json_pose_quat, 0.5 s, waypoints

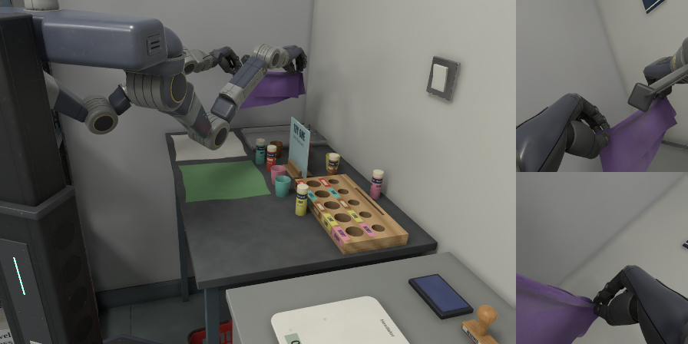R 759 -385 1142, 61 -29 -74, 76 -4 65, 1, tips 13 40 125, 21 52 126, 4 59 124, -13 49 122, -28 51 109. L 681 -199 1141, 57 -45 -68, -75 4 -66, 0, tips 16 -41 122, 21 -55 125, 4 -54 124, -12 -51 122, -28 -52 109. Base. Camera -693 -636 1451, 87 22 -44, 26 -96 3
{"right": {"position": [0.759, -0.385, 1.142], "rotation": [0.331, 0.707, 0.607, 0.149], "gripper": 0.001, "thumb": [0.013, 0.040, 0.125], "index": [0.021, 0.052, 0.126], "middle": [0.004, 0.059, 0.124], "ring": [-0.013, 0.049, 0.122], "little": [-0.028, 0.051, 0.109]}, "left": {"position": [0.681, -0.199, 1.141], "rotation": [0.090, -0.575, 0.715, -0.388], "gripper": 0.000, "thumb": [0.016, -0.041, 0.122], "index": [0.021, -0.055, 0.125], "middle": [0.004, -0.054, 0.124], "ring": [-0.012, -0.051, 0.122], "little": [-0.028, -0.052, 0.109]}, "base": [0.000, 0.000, 0.000]}

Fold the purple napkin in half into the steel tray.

{"right": {"position": [0.816, -0.400, 1.147], "rotation": [0.356, 0.698, 0.602, 0.157], "gripper": 0.000, "thumb": [0.016, 0.054, 0.121], "index": [0.020, 0.041, 0.122], "middle": [0.004, 0.059, 0.125], "little": [-0.027, 0.051, 0.109]}, "left": {"position": [0.729, -0.217, 1.146], "rotation": [0.097, -0.561, 0.706, -0.422], "thumb": [0.016, -0.046, 0.120], "index": [0.020, -0.050, 0.123], "ring": [-0.012, -0.052, 0.122], "little": [-0.028, -0.053, 0.109]}, "base": [0.000, 0.000, 0.001]}
